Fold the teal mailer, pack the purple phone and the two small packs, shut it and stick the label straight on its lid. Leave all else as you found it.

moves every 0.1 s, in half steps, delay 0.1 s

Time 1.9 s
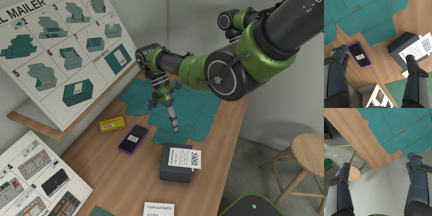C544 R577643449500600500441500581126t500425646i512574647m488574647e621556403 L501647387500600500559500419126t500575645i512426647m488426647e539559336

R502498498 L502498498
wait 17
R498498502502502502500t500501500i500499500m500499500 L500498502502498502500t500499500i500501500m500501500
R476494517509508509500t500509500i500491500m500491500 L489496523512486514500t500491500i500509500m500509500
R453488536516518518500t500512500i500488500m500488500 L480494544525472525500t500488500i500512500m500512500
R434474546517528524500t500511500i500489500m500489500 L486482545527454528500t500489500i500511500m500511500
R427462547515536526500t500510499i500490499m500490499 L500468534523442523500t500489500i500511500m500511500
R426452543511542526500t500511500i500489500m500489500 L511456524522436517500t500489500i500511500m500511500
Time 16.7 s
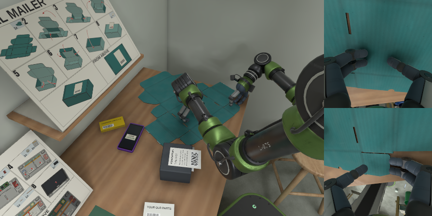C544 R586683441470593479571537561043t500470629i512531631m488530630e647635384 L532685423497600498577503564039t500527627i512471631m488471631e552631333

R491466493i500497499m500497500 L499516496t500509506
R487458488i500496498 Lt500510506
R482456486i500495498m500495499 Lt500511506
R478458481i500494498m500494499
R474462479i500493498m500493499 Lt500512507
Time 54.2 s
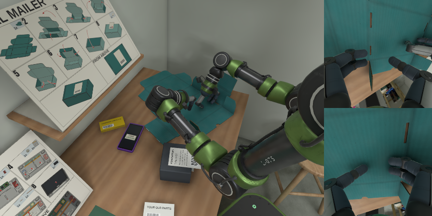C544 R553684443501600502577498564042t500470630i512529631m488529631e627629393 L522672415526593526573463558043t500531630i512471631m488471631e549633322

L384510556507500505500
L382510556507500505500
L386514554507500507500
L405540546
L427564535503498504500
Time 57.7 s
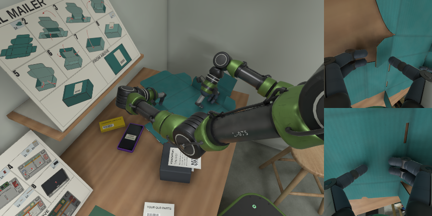C544 R553684443501600502577498564042t500470630i512529631m488529631e627629393 L491680430524591534574461555043t500531630i512471630m488469632e524617342

L546506536
L542470534
L539448529m500500501
L538436531
L548446538
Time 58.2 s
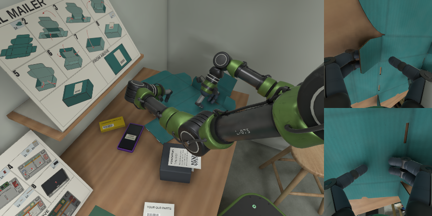C544 R553685443501600502577498564042t500470630i512529631m488529631e627629393 L499678437521592532575463556043t500531630i512471631m488471630e528618344

L557460546
L560482550
L562502550
L558522548
L551536541
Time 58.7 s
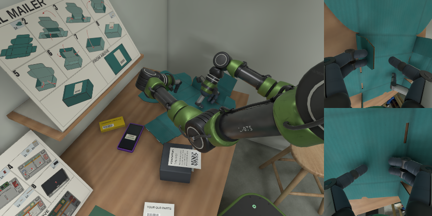C544 R553684443501600502577498564042t500470630i512529631m488529631e627629393 L510672446522592532575463556043t500531630i512471631m488470631e533618347

L540544531m500502499
L527542522
L513522506
L502486484
Rt500488504 L493460457
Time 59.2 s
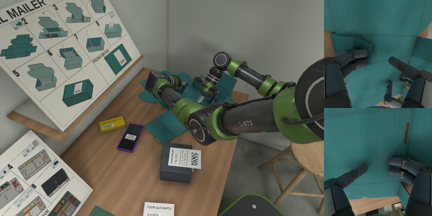C544 R553685443501600502577498564042t500470630i512529631m488529631e627629393 L517679452522592532575463556042t500531630i512471631m488472630e535616351

L488450424
L484458401
L480476387
L483490399m500499501
L487498430
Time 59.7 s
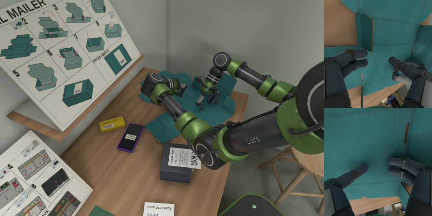C544 R553685443501600502577498564042t500470629i512529631m488529631e627629393 L514671435521592533575463556042t500531630i512471631m488472630e539625338

L493500463
hold
hold
L500500498
hold
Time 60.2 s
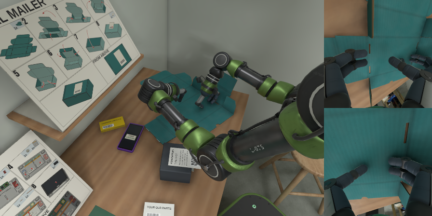C544 R553685443501600502577498564042t500470629i512529631m488529631e627629393 L513671428522592532575463556043t500531630i512471631m488471631e541629332

hold
R482492484504502499500t500498503i500496500m500495500 L472504464500500498500
R461470471506502501500t500510501i500488500m500488500 L444506430499500496500
R431460453507500505500t500512500 L422508399499500494500
R413456443509500509500t500502497i500502499m500502499 L417506389499500492500
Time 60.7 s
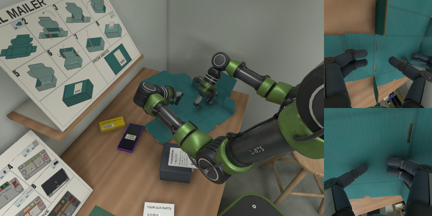C544 R549683441501600503577497563033t500473631i512523631m488523631e626630392 L508672421523592532574462556043t500531630i512471631m488471631e540629330

R401464435509500511500t500509495i500494498m500494498 L422512387499500492500
R397470435508500513500t500504498i500498499m500498499 L427522394499502492500
R392478444508500513500t500510497i500492498m500492498 L444544414501502492500
R386486459507500511500t500511495i500491497m500491497 L465558439
R381496483t500500502i500499501m500499501 L484550464501500496500
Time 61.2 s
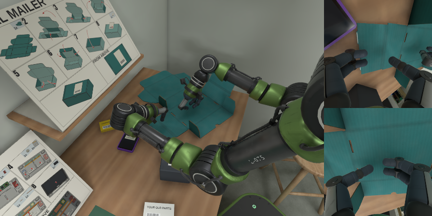C544 R528676428493599510577499563016t500484627i512516629m488517629e619628388 L493677400529590532572457555043t500531630i512471631m488471631e535630323

R382502505i500502502 L496528483500500498500
R400504526 L501508494
R420502540
R439500553
R451498556m500501500
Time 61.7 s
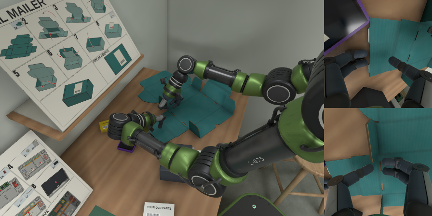C544 R506677431492599511577499563017t500483629i512517630m488516631e602616394 L492682397530590533571456555043t500531630i512471631m488471631e534630321

R469496540
R485496522
Lm500500499
hold
hold
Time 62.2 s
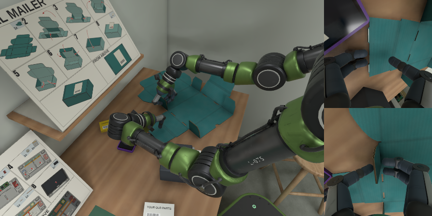C544 R500676438492599511577500563017t500482629i512517630m488517631e593605401 L492682397530590532571456555043t500531630i512471631m488471630e534630321

hold
hold
Lm500500501
R506496499 L504496501
hold
hold
L502498498
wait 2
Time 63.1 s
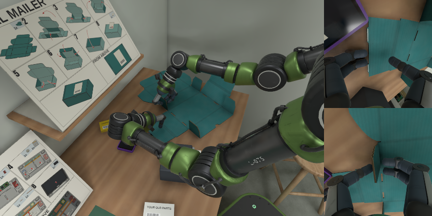C544 R501676438491599511577500563017t500482629i512517630m488517631e593606401 L492682397530590533571456555043t500531630i512471631m488471631e534630321

Rt500505500i500495500m500495500
hold
Rt500505500i500495500m500495500
Rt500505500i500495500m500495500
Rt500505500i500495500m500495500
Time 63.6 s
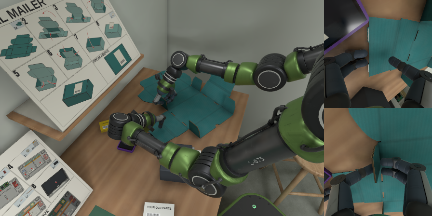C544 R500676438491599511577500563008t500487629i512512630m488512631e593606401 L492682397530590533571456555043t500531630i512471631m488471631e534630321

Rt500505500i500495500m500495500
Rt500505500i500495500m500495500
Rt500501500i500499500m500499500
Rt500503497i500498498m500498498
Rt500506495i500496497m500496497
Rt500508494i500494496m500494496
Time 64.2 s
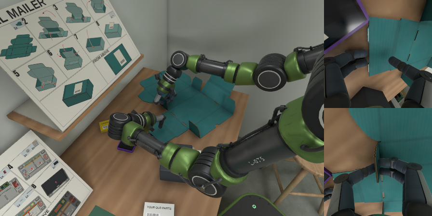C544 R501676438492599511577500563000t500491630i512508631m488508631e593606401 L492682397530590533571456555043t500531630i512471631m488471631e534630321

hold
Rm500494497
hold
R502494498
R504486499
R504478499
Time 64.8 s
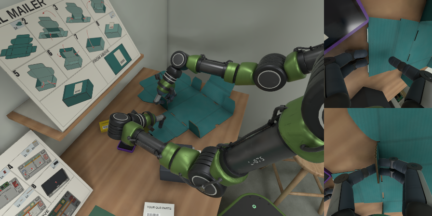C544 R501676438492599511577500563000t500492628i512508630m488508630e593606401 L492682397530590533571456555043t500531630i512471631m488471631e534630321

R504474499
R502478498 L509498505
R502486498 L522498515
L533498524
L539498529
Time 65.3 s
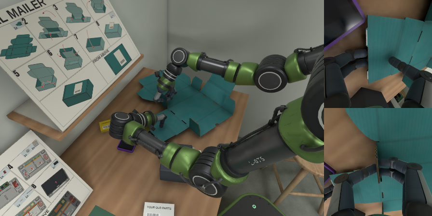C544 R501672438492599511577500563000t500492628i512508630m488508630e594607400 L494682398530590533571456555043t500531630i512471631m488471631e535630321

R504500501 L537498527
R504508501 L531496522
R502516500 L522494515
R502520498 L515494510
R502516498
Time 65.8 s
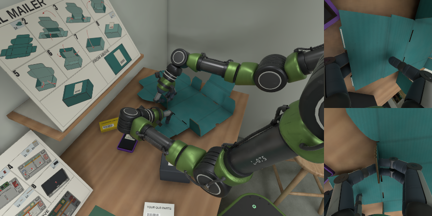C544 R501674438492599511577500563000t500492628i512508630m488508630e594607400 L500681403530590532571456555043t500531630i512471631m488471631e538631322

hold
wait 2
Rt500505498i500496498m500495498
Rt500502499i500498499m500498499
Rt500499500i500501500m500501500
Rt500498500i500502500m500502500
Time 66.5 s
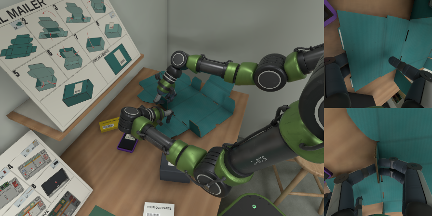C544 R501676438492599511577500563000t500492629i512508630m488508630e593606400 L500681404530590533571456555043t500531630i512471631m488471631e538631322

Rt500497500i500504500m500503500 Li500501500
Rt500496500i500505500m500504500
Rt500487500i500512500m500512500
Rt500483500i500516500m500516500
Rt500484500i500515500m500516500
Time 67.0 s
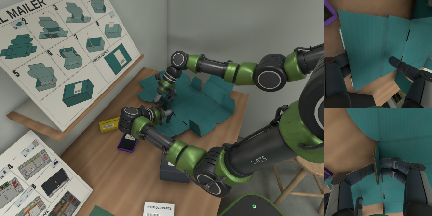C544 R501676438491599511577500563010t500486629i512514630m488513631e594606400 L500681404530590533571456555042t500531630i512471631m488471631e538631322

hold
Rm500505500
hold
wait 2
R507498495
R530498468
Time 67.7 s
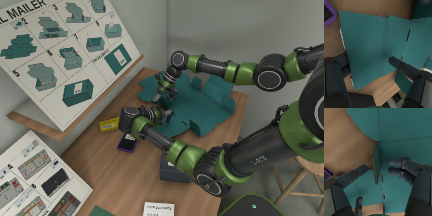C544 R501676438491599511577500563041t500470629i512529630m488529631e594606400 L500681404530590533571456555042t500531630i512471631m488471631e538631322

R560496439
R593496431 Li500500501
R614492444 Li500499500
R625496470498500498500
R630502494497500496500
